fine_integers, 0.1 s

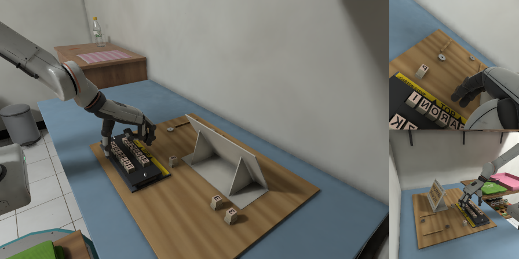R 497 -141 71, 0 -1 -100, 100 1 0, 117, tips 21 -3 177, 34 134 178, 9 135 178, -14 57 93, -31 56 82. Base. Camera 295 -808 511, 51 71 -49, 82 -58 0
49692,-14133,7075,22016,22338,-97,11663,2140,-337,17693,3377,13449,17821,933,13462,17761,-1412,5707,9254,-3088,5628,8248,0,0,0

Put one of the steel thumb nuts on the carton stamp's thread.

49714,-14122,8537,22035,22362,-122,11633,2125,-317,17688,3371,13425,17809,926,13448,17755,-1415,5716,9384,-3011,5648,8383,1,1,0
